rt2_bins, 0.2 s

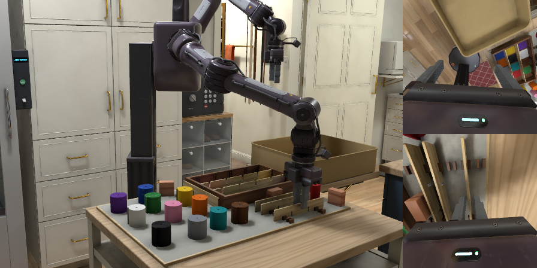R 435 -614 46, -1 1 -100, 54 -84 -1, 18. L 441 -55 373, 0 0 -100, 0 -100 0, 110. Base. Camera 108 -1868 523, 2 98 -21, 100 -2 1

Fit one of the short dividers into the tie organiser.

0 127 128 125 128 128 128 213 128 128 128 128 128 128 0 128 128 128
